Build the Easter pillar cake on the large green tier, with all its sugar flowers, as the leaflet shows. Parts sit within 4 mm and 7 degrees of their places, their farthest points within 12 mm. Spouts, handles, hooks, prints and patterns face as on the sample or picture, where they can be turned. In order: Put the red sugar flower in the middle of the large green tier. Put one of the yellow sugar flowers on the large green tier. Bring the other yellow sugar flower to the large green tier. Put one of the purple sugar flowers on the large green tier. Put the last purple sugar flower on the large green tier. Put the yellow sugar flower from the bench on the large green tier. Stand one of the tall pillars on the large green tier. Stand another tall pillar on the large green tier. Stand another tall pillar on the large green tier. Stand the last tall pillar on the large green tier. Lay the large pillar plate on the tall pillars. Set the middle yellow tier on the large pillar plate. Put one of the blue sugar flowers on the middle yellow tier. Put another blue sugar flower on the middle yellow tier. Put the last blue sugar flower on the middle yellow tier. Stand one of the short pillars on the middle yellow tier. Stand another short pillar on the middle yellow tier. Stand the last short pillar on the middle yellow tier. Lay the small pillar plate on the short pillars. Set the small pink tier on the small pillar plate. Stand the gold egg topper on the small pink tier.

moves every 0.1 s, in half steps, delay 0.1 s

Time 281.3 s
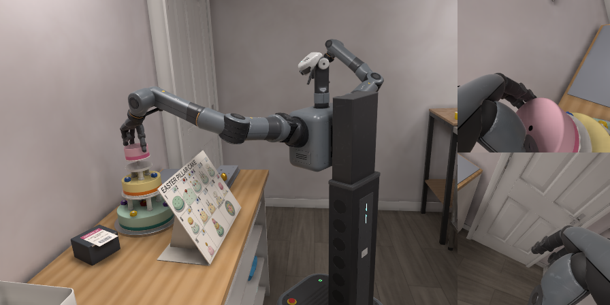C517 R632559783500600500410500543071t517487622i529604624m506543575r487540566e682558706 L401587583498600501572502431090t517506624i529399625m506400625r486457557e499567541

R498500500 L500500498
L500506498500500502500
R500500500 L500512498
L500512500500500502500
L500508500
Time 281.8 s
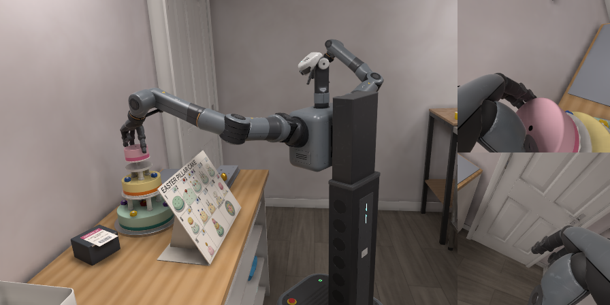C517 R631559783500600500410500543071t517487622i529604624m506543575r487540566e682558706 L401589582497600501572503431090t517506624i529399625m506400625r486457557e500567540

L500508500
L500508500
hold
R502500500 L500500502
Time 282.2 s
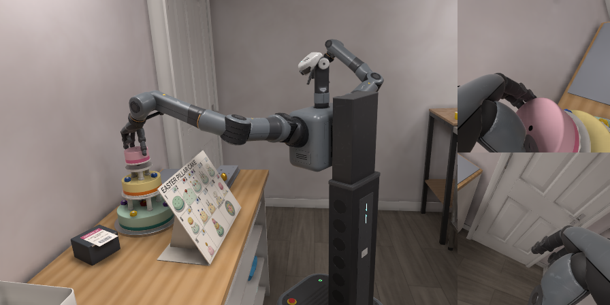C517 R631559783500600500410500543071t517487622i529604624m506543575r487540566e682558706 L401591582497600501572503431090t517506624i529399625m506400625r486457557e500568539

hold
L502500500
hold
hold
